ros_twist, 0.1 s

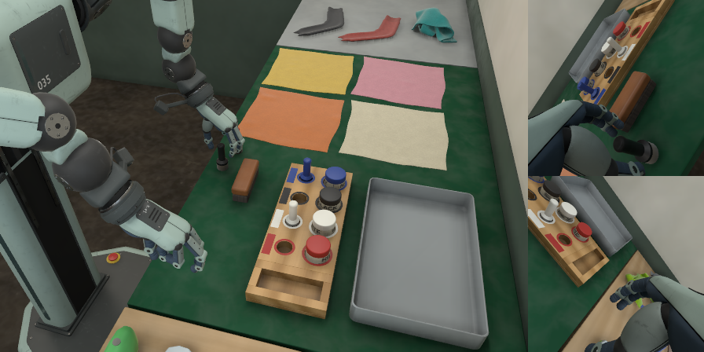R 464 -246 140, -1 0 -100, 100 4 -1, 55, tips 12 5 104, 20 73 105, 5 74 105, -8 34 55. L 397 127 59, 0 0 -100, -99 16 0, 44, tips 13 -11 105, 20 -68 105, 5 -68 105, -8 -34 55. Base. Camera 717 -619 681, -21 72 -66, 96 28 -1

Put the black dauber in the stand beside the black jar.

right_twist: {linear: {x: 0.000, y: 0.000, z: 0.000}, angular: {x: 0.00, y: 0.00, z: 0.00}}
right_gripper: {position: 0.056}
right_thumb: {thumb_x: 0.000, thumb_y: 0.000, thumb_z: 0.000}
right_index: {index_x: 0.000, index_y: 0.000, index_z: 0.000}
right_middle: {middle_x: 0.000, middle_y: 0.000, middle_z: 0.000}
right_ring: {ring_x: 0.000, ring_y: 0.000, ring_z: 0.000}
left_twist: {linear: {x: 0.000, y: 0.000, z: 0.000}, angular: {x: 0.00, y: 0.00, z: 0.00}}
left_gripper: {position: 0.044}
left_thumb: {thumb_x: 0.000, thumb_y: 0.000, thumb_z: 0.000}
left_index: {index_x: 0.000, index_y: 0.000, index_z: 0.000}
left_middle: {middle_x: 0.000, middle_y: 0.000, middle_z: 0.000}
left_ring: {ring_x: 0.000, ring_y: 0.000, ring_z: 0.000}
cmd_vel: {linear: {x: 0.000, y: 0.000}, angular: {z: 0.00}}
